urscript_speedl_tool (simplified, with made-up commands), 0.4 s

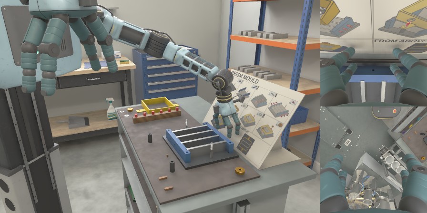R -130 83 361, 0 100 0, 46 0 89, 112, tips 19 -66 131, 19 66 131, -19 66 131, -19 -66 131. L 266 471 916, 16 98 6, 32 1 -95, 70, tips 18 43 131, 19 -43 131, -19 -43 131, -19 43 131. Base. Camera 539, -1 37 93, 100 3 0

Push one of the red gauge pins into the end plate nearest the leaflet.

right: speedl(in_tool([0.000, 0.000, 0.000, 0.00, 0.00, 0.00]), a=5)
right: rq_move(0)
right: set_thumb([0.000, 0.000, 0.000])
right: set_index([0.000, 0.000, 0.000])
right: set_middle([0.000, 0.000, 0.000])
right: set_ring([0.000, 0.000, 0.000])
left: speedl(in_tool([0.022, 0.000, 0.003, 0.00, 0.00, 0.00]), a=5)
left: rq_move(93)
left: set_thumb([0.000, 0.000, 0.000])
left: set_index([0.000, 0.000, 0.000])
left: set_middle([0.000, 0.000, 0.000])
left: set_ring([0.000, 0.000, 0.000])
set_base([0.000, 0.000, 0.000])
